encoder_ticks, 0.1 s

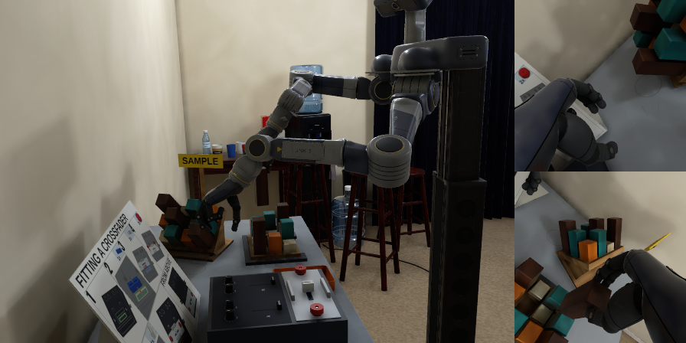R joints 8 96 -100 88 61 -66 74, 518 68 1090, -1 0 -100, 96 27 -1, 32, tips 15 22 124, 24 70 126, 7 70 126, -10 43 56, -22 41 51. L joints 60 65 -81 77 54 -57 18, 601 349 1002, 0 0 -100, -100 0 0, 52, tips 15 -13 124, 24 -80 125, 6 -80 125, -10 -40 66, -21 -39 60. Torso joints 695. Base. Camera 405 1406 1378, 9 -97 -21, -100 -8 -4
2143,3140,915,3051,2739,1294,2885,32,15,22,124,24,70,126,7,70,126,-10,43,56,-22,41,51,2733,2793,1125,2926,2660,1405,2247,52,15,-13,124,24,-80,125,6,-80,125,-10,-40,66,-21,-39,60,695,0,0,2048

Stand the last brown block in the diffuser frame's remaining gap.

2036,3139,914,3011,2725,1219,2982,17,18,47,117,22,56,122,6,58,122,-10,43,56,-21,41,51,2733,2794,1126,2927,2661,1403,2247,52,15,-13,124,24,-80,125,6,-80,125,-10,-40,65,-21,-39,59,694,0,0,2048
